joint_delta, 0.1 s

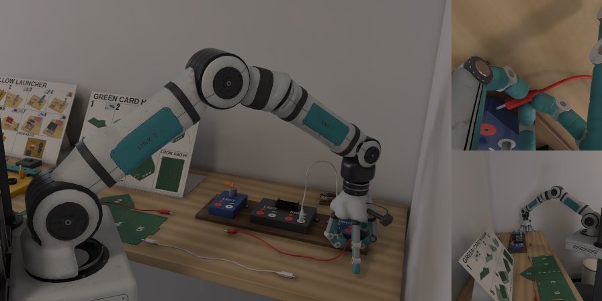R joints -3 48 75 0 58 -133, 709 36 24, -1 0 -100, -72 69 0, 8, tips 0 -11 133, 100 -32 140, 7 10 133, -7 11 133, -89 -29 145. Torso joints 544. Base. Camera 42 -788 617, 36 87 -33, 93 -37 3

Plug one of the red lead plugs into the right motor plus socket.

R500499501500499501492t500505496i500500500m497496497r503495496l500500500 B500500500
